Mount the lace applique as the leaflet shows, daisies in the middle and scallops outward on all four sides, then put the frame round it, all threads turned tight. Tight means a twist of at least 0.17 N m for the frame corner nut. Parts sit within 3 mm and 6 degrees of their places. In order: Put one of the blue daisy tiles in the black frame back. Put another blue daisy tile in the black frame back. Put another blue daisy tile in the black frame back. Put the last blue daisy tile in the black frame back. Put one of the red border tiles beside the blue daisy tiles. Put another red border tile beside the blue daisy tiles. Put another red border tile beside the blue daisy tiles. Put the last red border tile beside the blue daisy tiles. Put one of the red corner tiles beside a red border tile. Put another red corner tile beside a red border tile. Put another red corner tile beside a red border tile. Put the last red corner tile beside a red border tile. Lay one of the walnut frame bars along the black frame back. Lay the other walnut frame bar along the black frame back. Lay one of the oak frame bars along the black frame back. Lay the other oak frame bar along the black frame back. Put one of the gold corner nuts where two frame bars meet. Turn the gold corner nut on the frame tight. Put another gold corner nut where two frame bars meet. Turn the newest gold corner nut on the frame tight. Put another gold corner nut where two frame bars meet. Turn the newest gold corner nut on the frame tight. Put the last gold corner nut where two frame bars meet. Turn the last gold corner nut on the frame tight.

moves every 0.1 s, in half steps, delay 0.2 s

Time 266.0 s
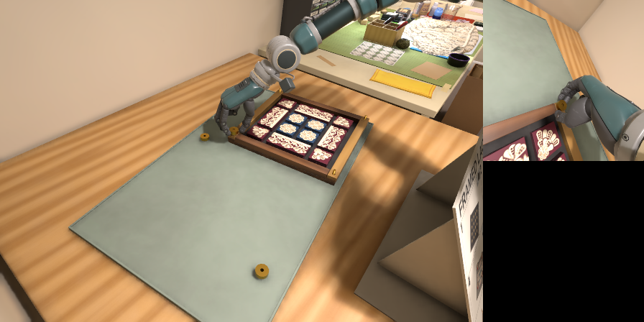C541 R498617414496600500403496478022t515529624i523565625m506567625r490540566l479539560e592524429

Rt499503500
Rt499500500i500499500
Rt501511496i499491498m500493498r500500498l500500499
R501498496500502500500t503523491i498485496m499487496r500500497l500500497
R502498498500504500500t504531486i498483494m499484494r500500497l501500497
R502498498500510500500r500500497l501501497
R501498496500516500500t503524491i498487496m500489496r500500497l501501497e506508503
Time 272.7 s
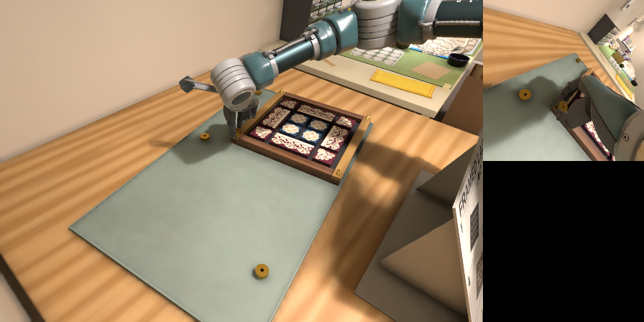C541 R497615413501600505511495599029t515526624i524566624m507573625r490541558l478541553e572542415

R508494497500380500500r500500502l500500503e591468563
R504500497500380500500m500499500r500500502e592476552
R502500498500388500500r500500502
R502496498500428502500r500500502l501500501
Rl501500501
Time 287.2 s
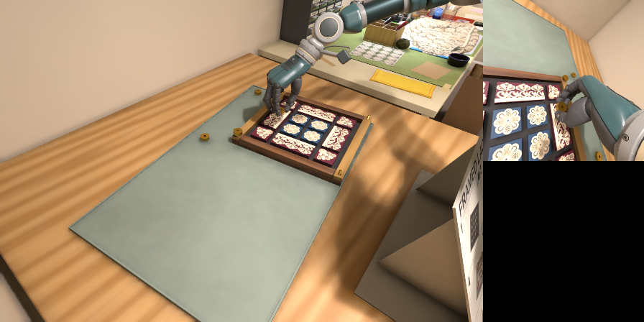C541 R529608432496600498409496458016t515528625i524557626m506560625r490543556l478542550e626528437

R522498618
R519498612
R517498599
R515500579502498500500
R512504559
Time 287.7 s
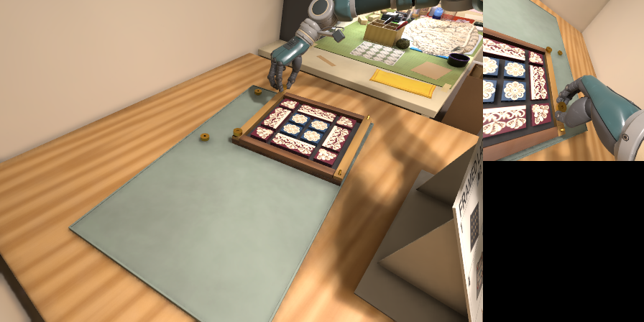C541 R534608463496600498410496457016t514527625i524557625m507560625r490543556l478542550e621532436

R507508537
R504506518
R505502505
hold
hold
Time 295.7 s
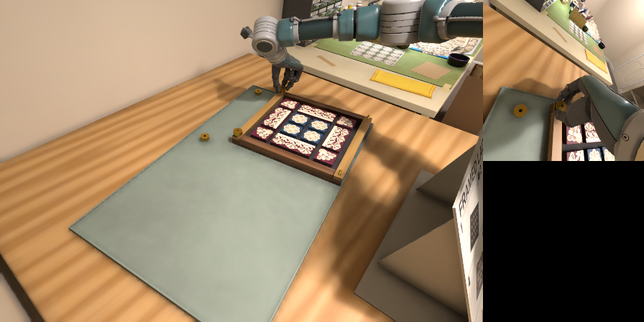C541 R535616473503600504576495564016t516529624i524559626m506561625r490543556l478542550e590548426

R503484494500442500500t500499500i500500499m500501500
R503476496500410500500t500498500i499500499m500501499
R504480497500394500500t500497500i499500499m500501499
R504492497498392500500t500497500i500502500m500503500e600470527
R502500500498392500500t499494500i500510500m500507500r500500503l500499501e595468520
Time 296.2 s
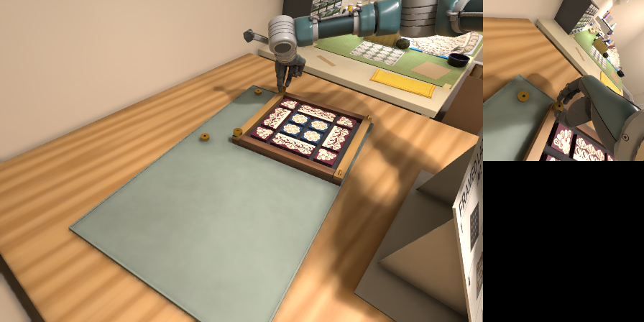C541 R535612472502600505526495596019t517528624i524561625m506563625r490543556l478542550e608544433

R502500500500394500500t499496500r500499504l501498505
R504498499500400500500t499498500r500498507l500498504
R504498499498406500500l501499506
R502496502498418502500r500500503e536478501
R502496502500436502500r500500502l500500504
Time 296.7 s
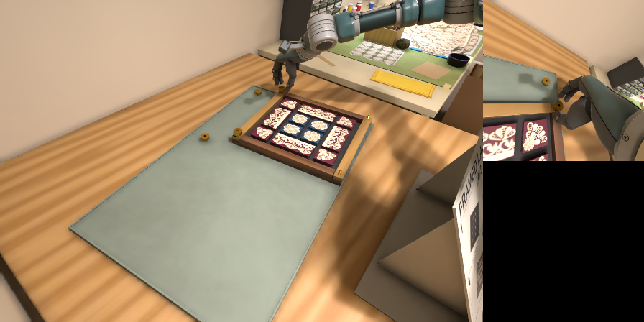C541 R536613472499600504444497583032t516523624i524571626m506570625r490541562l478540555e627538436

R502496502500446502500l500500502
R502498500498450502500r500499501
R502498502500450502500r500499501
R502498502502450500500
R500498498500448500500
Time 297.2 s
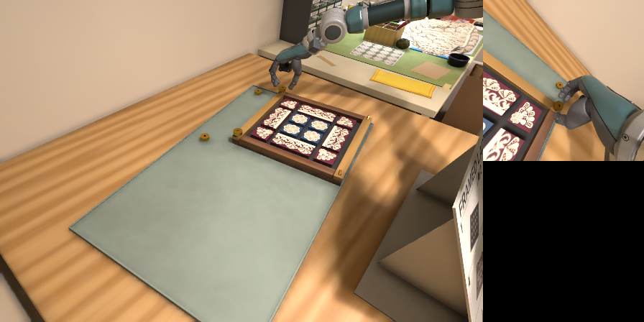C541 R536612472497600501408497539032t515523624i524571626m506570625r490541565l479539559e632535436

R499496496500448500500e481530496
R499496496500442500500
R502498498500426500500e444554489
R500498498500416502500
R503504494498442500500
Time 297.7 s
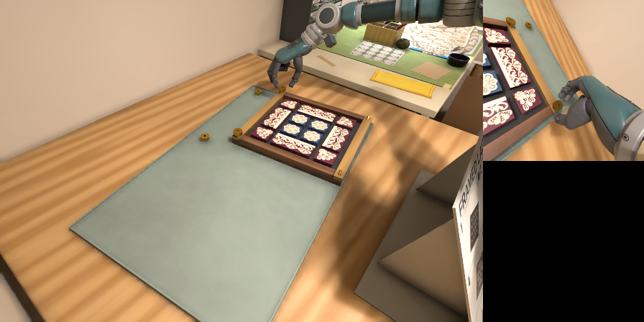C541 R536612473497600500402497481032t515523624i524571626m506570625r490540566l479539559e625543435

R499496494500476500500
hold
hold
hold
hold
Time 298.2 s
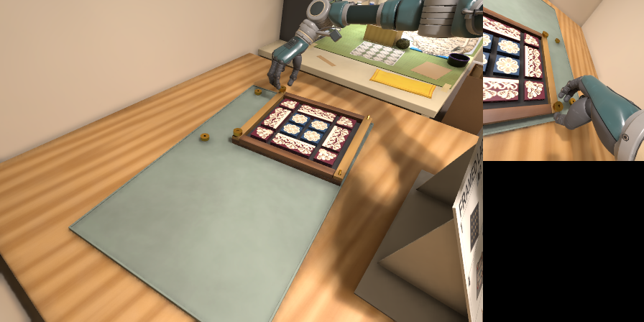C541 R536612473497600498410496456032t515523624i524571626m506570625r490540566l479539559e617547434

Re490486503
hold
Re490480503
Re492480501
R502496500500500502500e488480502
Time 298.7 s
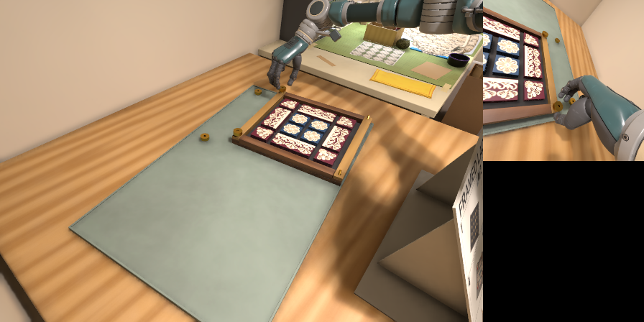C541 R536613472497600498410497456032t515523624i524571626m506570625r490540566l479539559e616543434

Re488482500
R502496498
Re488486500
hold
Re486490500
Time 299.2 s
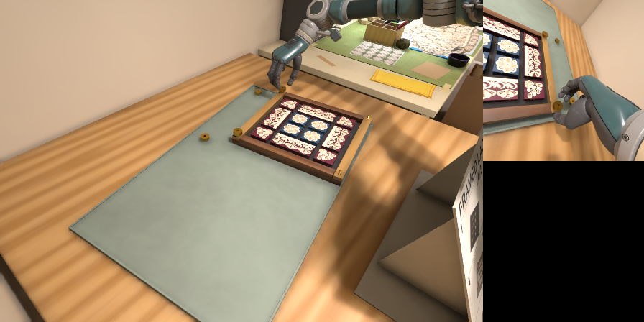C541 R536613473496600498410496456032t515523624i524571626m506570625r490540566l479539559e615538435

hold
hold
R501498496
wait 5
R503512496t500504500i499496500m500497500
R503522494t500505500i499494500m500495500e493524495
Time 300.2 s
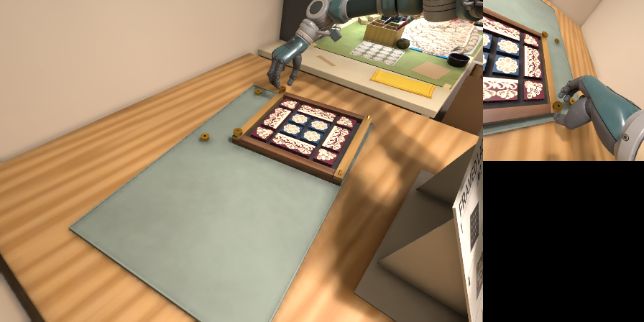C541 R536612473496600498410496456032t515523624i524571626m506570625r490540566l479539559e614536435

R503516494t500505500i500494500
R503504496t500504500i500494500m500495500
Rt500504500i500494500m500495500
R502498498502502500500t499504500i500499500m500501500
R502498498502506500500t500502499i500497499m500499499
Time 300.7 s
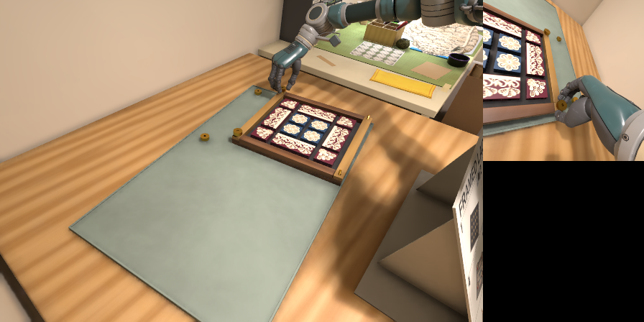C541 R536616472496600498410496456021t516529624i524564626m506565625r490540566l479539559e614539435

R504498497500514500500t500507498i499495498m500496498r500500499l500500499
R504498497500530500500t501512496i499492497m499492497r500500497l500500497e535502503
R502498498500544500500l501500497
R504498497500550502500t501510497i499494498m500494498r500500497
R502498498502550500500t501510497i498493498m500493498r500500497l501501498
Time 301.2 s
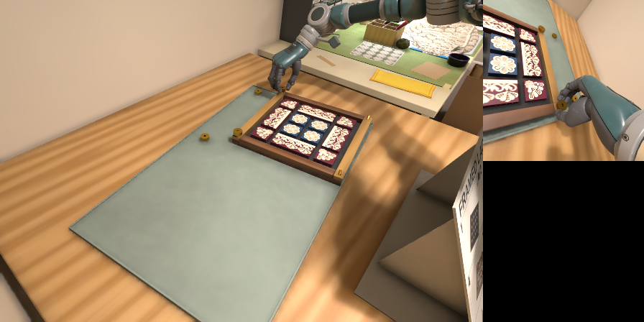C541 R536616472497600499404496471017t515531624i524562625m506564625r490540564l478539557e621538436

R502498500502552500500t502512497i498492498l500500498
R504498499500552500500m500492497r500500497l500500498
R504498499500550500500l500500498e506472503
R504498499500546500500r500501497l500501498
R504498497502542500500
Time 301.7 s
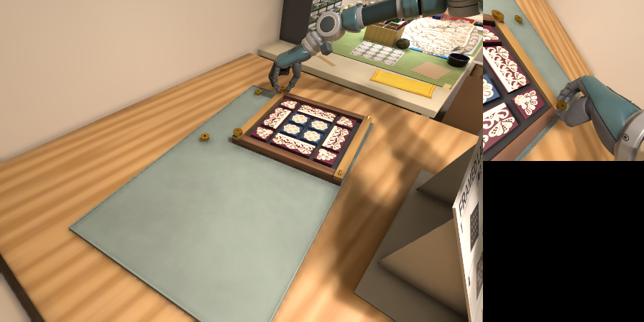C541 R536616472496600501401496513016t516532624i524562625m506564625r490540560l479540554e628533436

R504498497502540500500e498494500
R504498497500540500500r499501499l500501498
R504500497500540500500e504514497
R504500497500548498500e500524498
R504500497500564498500t501512496r500502499e492532497
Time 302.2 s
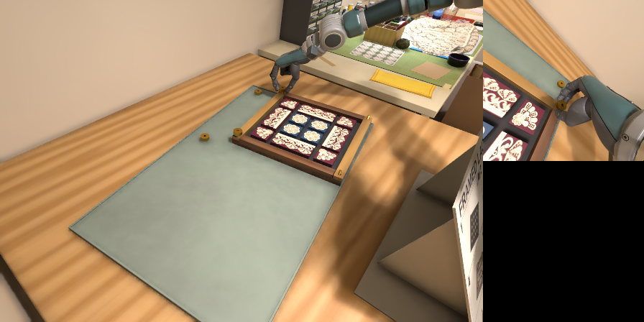C541 R536616472496600502413496549016t516532624i524562626m507564625r490541557l478541552e628529437

R504500497502580500500
R504500497502594500500
R502500498500608498500
R502500498500616498500
R502500498502620498500t500510497i499493498m499494498
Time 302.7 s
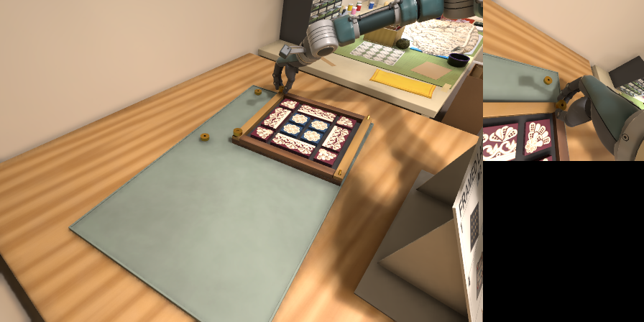C541 R535616472498600504468496595016t516531624i524562626m507564625r490543556l478541551e619537436

R502500498502616498500t500508498i499495499m499495499
R503500496500610498500m499496499e388526458
R503500494500592500500t501511497i499495498m500495498
R503498494500552500500t501512497i499493498m500494498
R503498494500516498500t500513496m500494497
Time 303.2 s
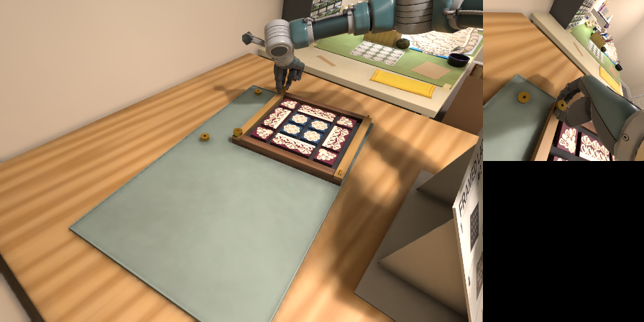C541 R535616472503600504567496575017t516530624i524562626m506563625r490543556l478541551e592544427

R503498496
Ri498492497
R503498496500496500500t500508498i498495499m500496499
R503494496500486500500t500502500i500499500m500499500
R503488496500468500500t500499500i500501500m500501500
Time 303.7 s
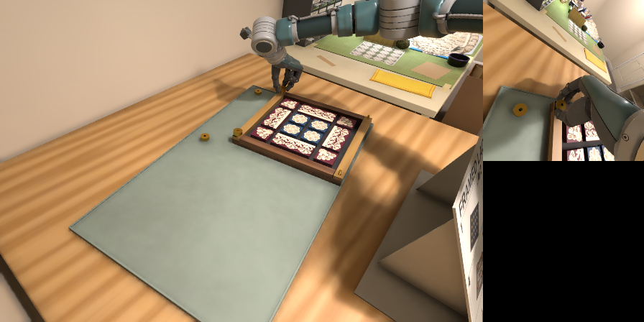C541 R535616472504600503577495564016t517531624i525562626m506563625r490543556l478541551e589544426

R502480498500434500500t499499500i500501500m500501500e565472532
R502476500500404500500t499498500i500501500m500502500e592464540
R504484497500392500500t500498500i500502500m500503500e603470535
R504494497500390500500t500495500i500507499m500505500r500499502l500499501e602480525
R502498498498390500500t499496500i499506499r500500504l500498505
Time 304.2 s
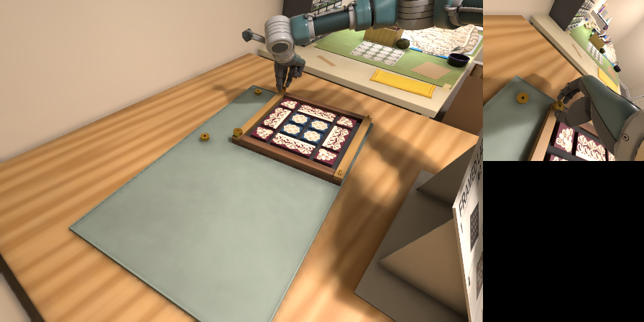C541 R536613472502600505533495594021t516529624i525565626m507565625r490543556l478541551e608538434

R502500498498392500500t499497500m500503500r500499504l500499504
R502498498500398502500i499501500r500497505l501498504
R502496498500404502500t499499500r500497504l501499504e553476503
R502496498500420502500r500498503l501500504
R500494500501440504500r500500502
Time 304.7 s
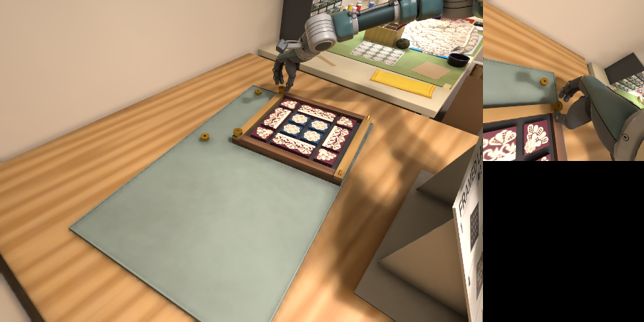C541 R536613472499600503441497581031t516524624i524571625m507570625r490540562l478539556e629533436

R502498500500450502500r500500502
R502496498500452502500
R502496500500452500500r500501501
R502496500500452500500
R499498496500452500500
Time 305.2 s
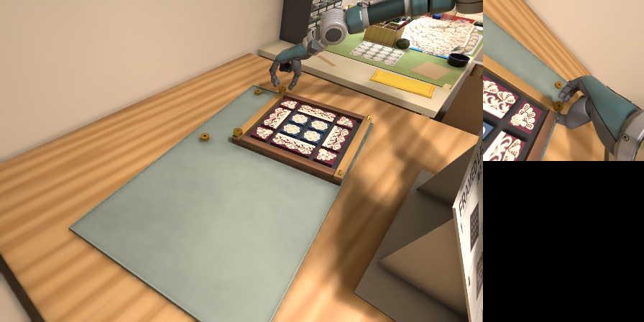C541 R536613472497600502408496539032t515524624i524571625m507570625r490539565l479539559e631532436

R499498496500452500500e487530496
R499496496500448502500
R501498496500434500500e457550494
R499498496500416500500
R503502494500432500500
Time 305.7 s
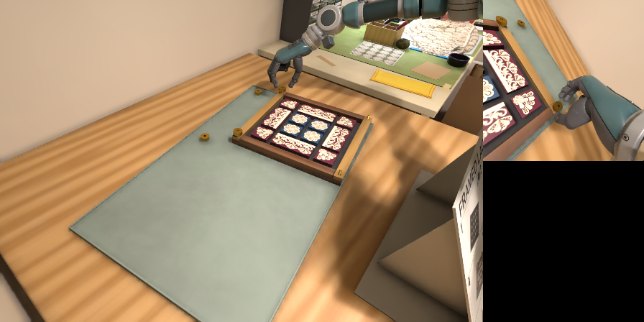C541 R536612472496600500400496500032t515524624i524571625m507570625r490540566l479539559e628537436

R499496496500466502500
hold
R503496496
hold
Rm500499500
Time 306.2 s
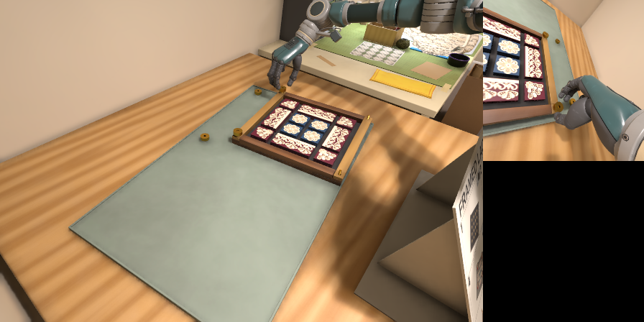C541 R536612472496600498410496456032t515524624i524571625m507570625r490540566l479539559e617544434

R502506498t500505500i500495500m500495500
R502520498
R502520498i500495500m500495500
R502508498t500504500i500495500m500499500
Rt500504500i500495500
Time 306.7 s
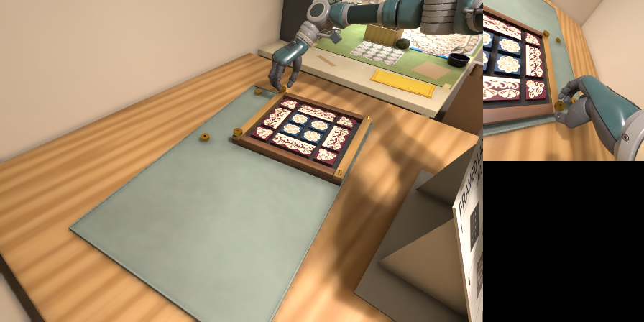C541 R536615472497600498410496456024t515528624i524566625m507567626r490540566l479539559e616546434

Rt500504500i500495500
R502498498500504500500t500499500i500498500m500499500
R502498498500510500500t500504499i499496499m499496499
R504498497502522500500t501510497i499494498m499493498r500500497l500500498
R504498497502538500500t501514495i498493497m500492497
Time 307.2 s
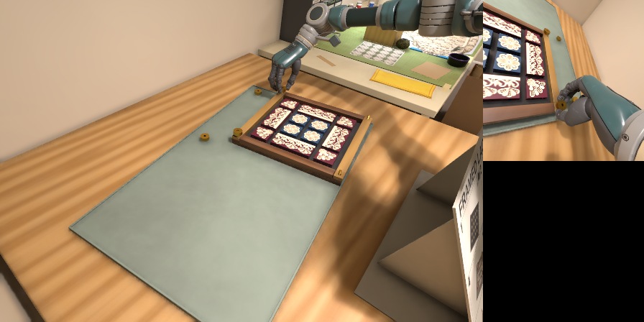C541 R536616472496600498409496458019t515530625i524563626m507566626r490540566l479539559e617546434

R502498498500550502500t502513496i498493497r500500497l501500497
R502498498500556502500i498492497r500500497
R502496498500556500500l501501498
R502498498500556500500t501510497i499493498m500494498r500500497l500500498
R502498498502556500500t501511497i499492498l500500498
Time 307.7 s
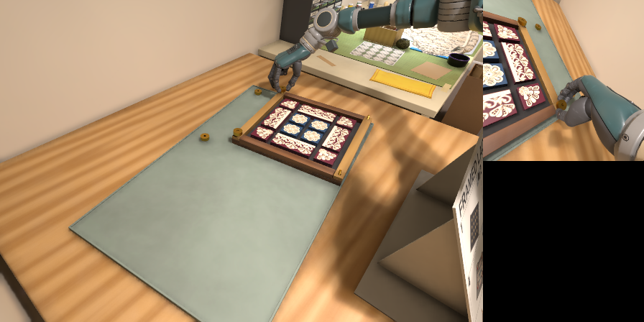C541 R536616472496600500400496497016t515532624i524563625m506565625r490540561l479540556e629541435

R502498498502552500500r500501497l500500498
R502498498500550500500t501510497i498493498l500501498
R502498498500550500500t501508498i498494498m499495498r500501498l500501498
R502498498500550500500t501507498
R502498498500558500500t501509497r499501499l500501499
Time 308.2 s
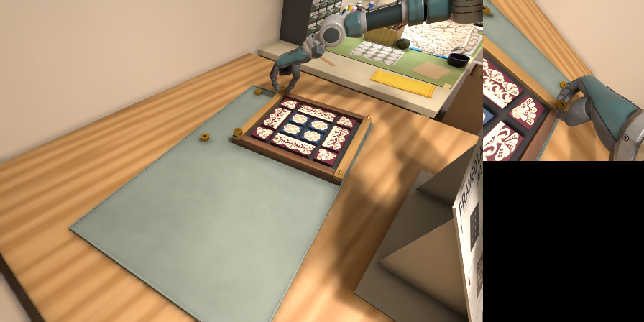C541 R536616472497600502408496539016t515532624i524563625m507565625r490541558l479540553e632537436

R502498498500570500500t501510497i498492498
R502498498502578500500t501511497m500494498r499501499
R502498498502588500500t500509498m500495499r500501499
R500500498500604500500m500495498
R500500498500616500500t500510497
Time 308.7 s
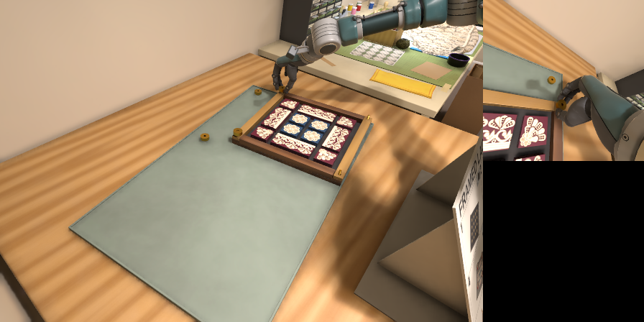C541 R535616472498600504451496587016t516532624i524563626m506564625r490542556l478542551e625541435

R502500498500620500500t500509497i499495498m501497498
R502500498502616498500m501498499
R502498498500610498500e381524457
R501498496500592498500t501511497m500497499
R503498496500552498500t501509498
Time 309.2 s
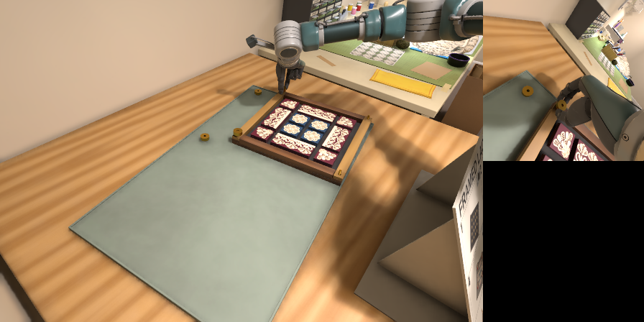C541 R535616472502600504551496586017t515531624i524562625m506564625r490543556l478542551e598550428

Ri499494499
R505498495502502500500t501510497i499493498m500495498
Rt501511497i498492498
Rt501512496m500495498
R503498496500494500500t500508498i499495499m500497499
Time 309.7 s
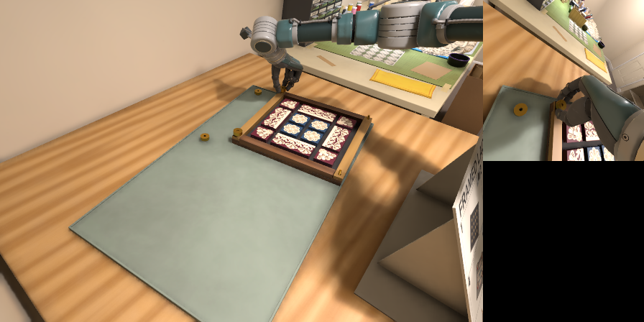C541 R535616472503600503577495563016t516532624i525563625m507564625r490543556l478542551e590551424

R504494497500486500500t500502500i500499500m500499500
R504488497500468500500t500499500i500500499m500501500
R504480499500434500500t499498500i500501500m500501500
R504476499500404500500t499498500i500502500m500502500e598472541
R504486497500392500500t499498500i500503500m500503500e606462538
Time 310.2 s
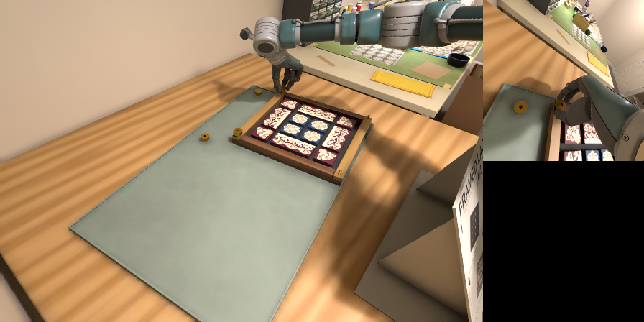C541 R535615472503600504565495576019t516530624i525564626m507565625r490543556l478542551e599549429

R504494497498390500500t500495500i500506500m500505500r500498502l500499501
R502498498498390500500t500495500i499505500m500503500r500498506l500499503
R504498497500394500500i499503500r500500505l500499503
R504498497500400502500r500500503l501498504
R502498498500406502500t500499500r500500502l501499505e551470503
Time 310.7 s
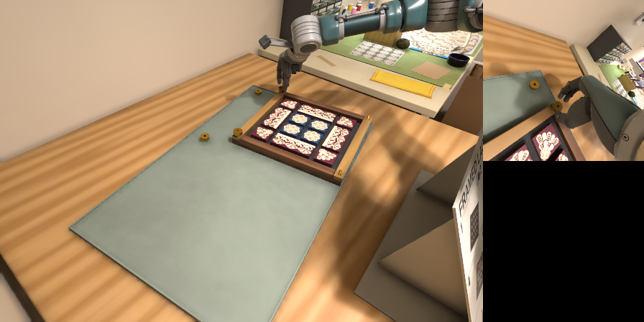C541 R536612472500600504474496596030t515525624i524570626m507570625r490541560l478541553e625541435

R502496498500420502500r500500502
R502494500500436502500r500500502l500500502
R502496500500444502500r500500502l500500501
R502496500500448502500r500500502l500500501
R502498500500448502500
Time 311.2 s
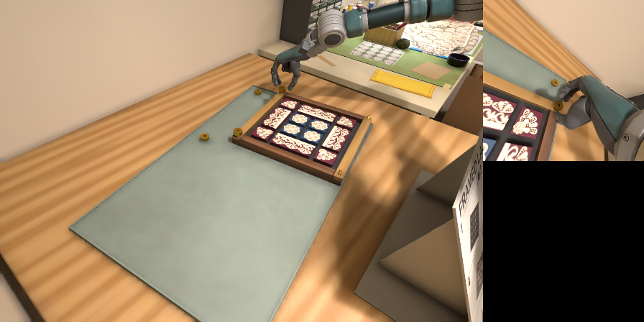C541 R536613472498600502416497554031t515524624i524570626m507570625r490541564l479539559e633536436

R502498500500448500500r500499501
R500496498500446500500r500499501
R499498496500446500500
R499498496500436500500e459546493
R499498496500420500500e430564487
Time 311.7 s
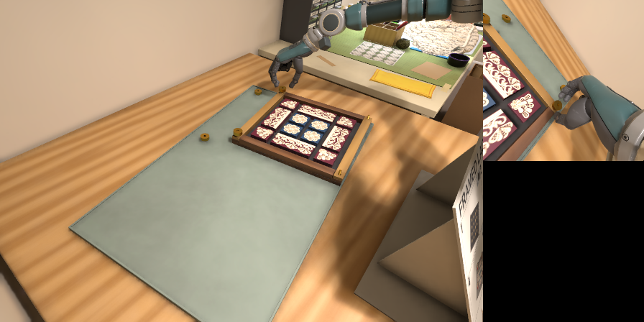C541 R536612473497600501400497508031t515524624i524570626m507570625r490540566l478539559e630539436

R503502494500422502500
R501500494500454502500
hold
hold
hold
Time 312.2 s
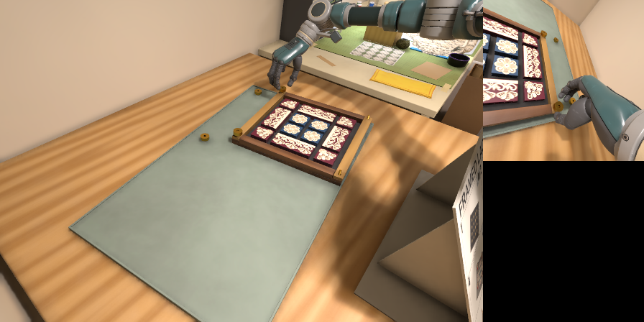C541 R536613472496600498410496456031t515524624i524571626m507570625r490540566l478539559e617548433

hold
Re492492501
Re492484503
R502496498e492478503
Re490482503
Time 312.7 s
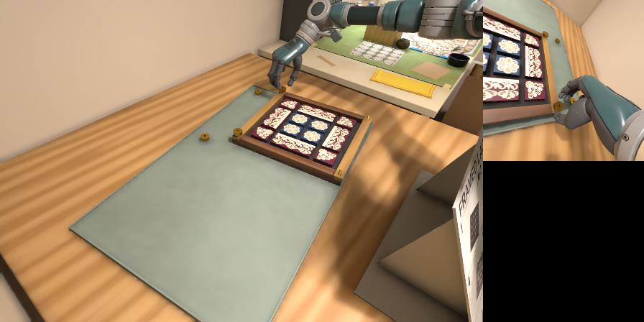C541 R536613472496600498410496457031t515524624i524571626m507570625r490540566l478539559e617546434

Re490484501
Re488484502
R502496498e488482502
Re488484502
Re484484502
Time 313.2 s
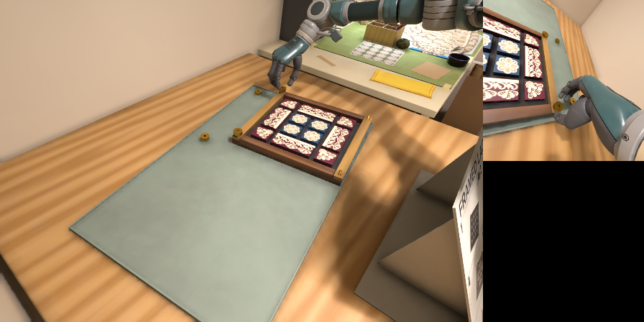C541 R536613472496600498410496457031t515524624i524571626m507570625r490540566l478539559e616540435

hold
Re488492500
R501498496
hold
hold
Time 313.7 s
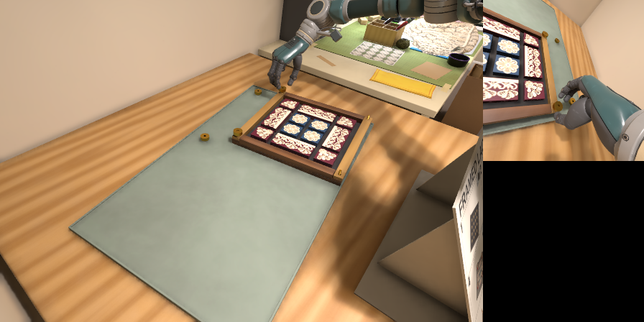C541 R536612473496600498410496457031t515524624i524571626m507570625r490540566l478539559e615536435

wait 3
R503512496t500504500i500494500m500495500
R503524496
R503520496t500504500i500494500m500495500
R501504496500500502500t500504500i500494500m499500500
R504498497i500499500m500501500
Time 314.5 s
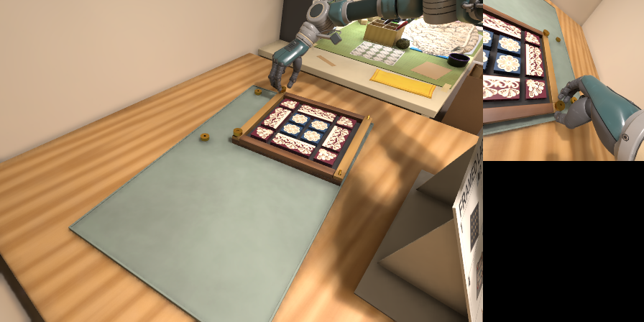C541 R536616472496600498410496456023t515527624i524566626m507566625r490540566l478539559e614538435

Rt499504500
R504498497500506500500t500501500i499495499m500498500
R501498496500514500500t500505498i499492498m500496498r500500498l501500498e514510502
R501498496500530500500m500496499r500500497
R504498497500544500500t501506498r500500497l501500497
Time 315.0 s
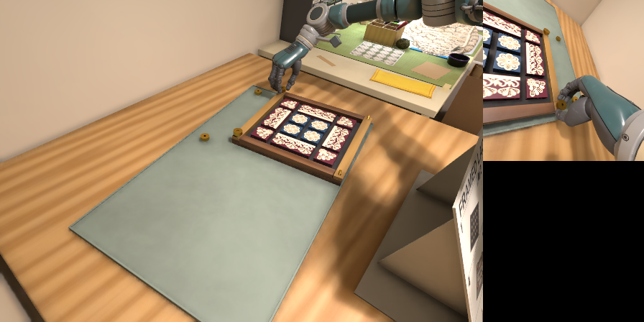C541 R536616472496600498409495459020t515530624i524564626m506566625r490540566l478539559e616539435

R504496497502550500500t502508498m500497499r500500497
R502498498502550500500t502509498i499493498m499495498r500500497l500500498
R502498500500552500500t502509498m499494498r500500497l500500498
R502498500500552500500t501510498i498492498m500493498r500500497l500500498
R502498500500550500500t501510497r500501497l500501498
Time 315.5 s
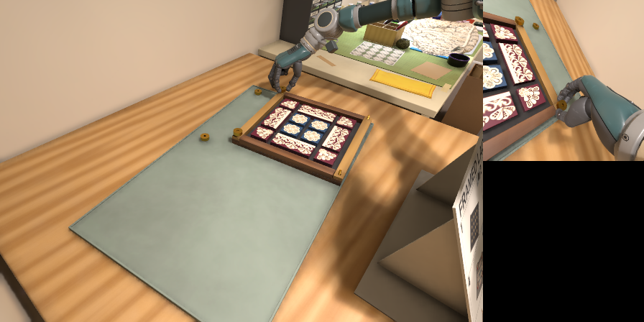C541 R536616472496600500400496499016t515532623i525562626m506565625r490540561l479539555e627534436

R502498500502544500500l500501498
R504498499502542500500r500501498l500501498
R504498499500540500500t501511497l500501498
R504498499500540500500e498504500
R504500499500540498500r499501499l500501499
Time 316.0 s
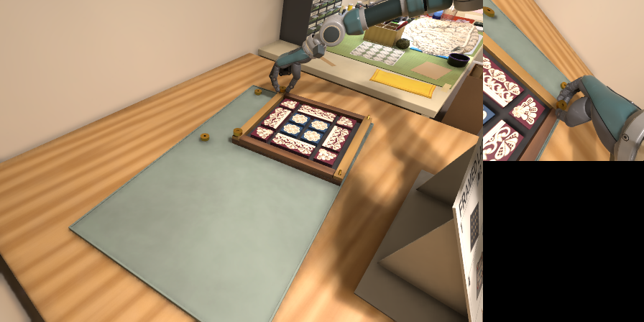C541 R536616472496600502408495539016t516532624i524562626m507565625r490541557l478541552e629529437

R504500499500548498500e498520498
R504500497502566498500e492532497
R504500499502580500500r500502499e475536497
R504500499502594500500
R502500500500608498500
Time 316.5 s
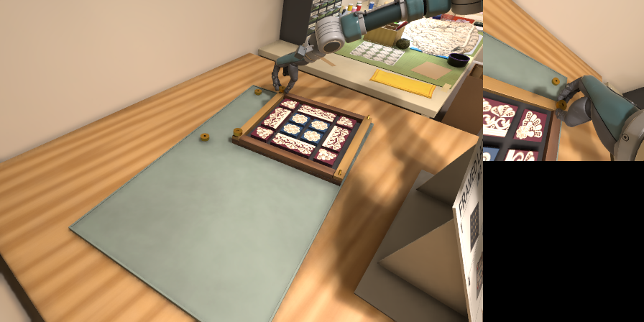C541 R535616471497600503437496578016t516532624i524562626m507565625r490542556l478542551e627535436

R502500500500616498500
R502500498500620498500
R502500498500618498500
R503500496500612498500e382520459
R503500496500592498500
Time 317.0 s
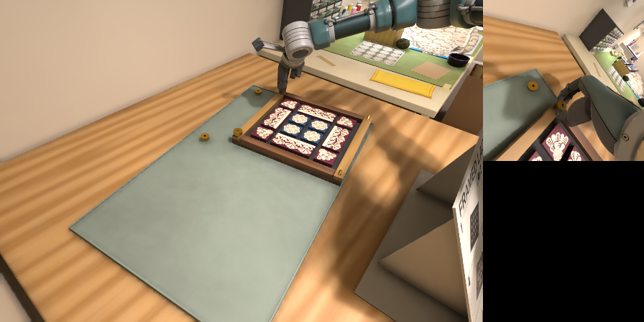C541 R535616472500600504533496594016t516531624i524561626m507564625r490543555l478542551e602543432

R503498494500550498500
hold
hold
R503496496500490500500t499510497i499494498m499496498
R503490496500474500500t499504499i500497499m500498499
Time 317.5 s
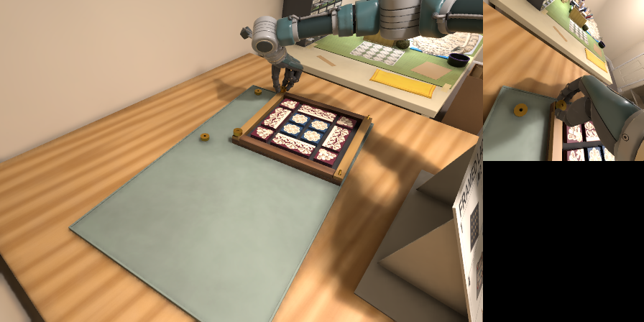C541 R535616473503600503577496564016t517531624i524562626m507563625r490543555l478542551e590544426

R503482496500440500500t500499500i499500500m500501500
R504474497500408500500i499501500e590468539
R503478496500392500500t499499500i500501500m500502500e606462536
R503492496500388500500t499498500i500503500m500503500e602474527
R501500496500388500500t499494500i500508499m500506500r500499502l500499501e601482517
